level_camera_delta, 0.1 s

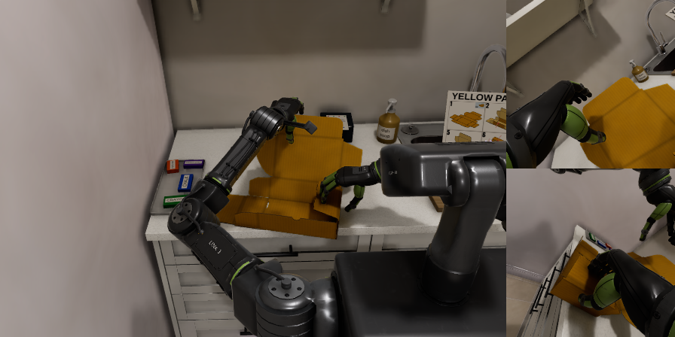R 202 742 900, -33 94 6, -92 -34 21, 54, tips 15 12 124, 21 82 126, 4 81 125, -13 82 122, -27 84 109. L 97 577 1055, 20 83 52, -30 55 -78, 80, tips 15 1 124, 21 -95 125, 4 -94 125, -12 -95 122, -28 -96 107. Base. Camera 1744, -2 56 82, 100 4 0

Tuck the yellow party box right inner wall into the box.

R500501500500500500499t500500500i500500500m500499500r500500500l500500501 L512513549505498498499t500500500m500500500r500500500l501500500 B500500500
